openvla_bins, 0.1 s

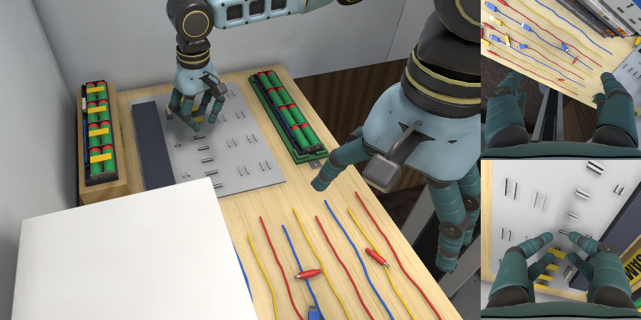R -87 -90 782, -1 69 73, -77 46 -45, 22, tips 18 -19 131, 19 19 132, -19 19 131, -19 -19 131. L 144 44 363, 0 69 73, -73 -49 47, 112, tips 19 66 131, 19 -66 131, -19 -66 131, -19 66 131. Base. Camera 561, 0 -69 -73

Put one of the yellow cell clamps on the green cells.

129 124 133 128 99 98 51 128 128 128 128 128 128 128 128 128 128 128 128 128 128 128 128 128 128 255 128 128 128 128 128 128 128 128 128 128 128 128 128 128 128
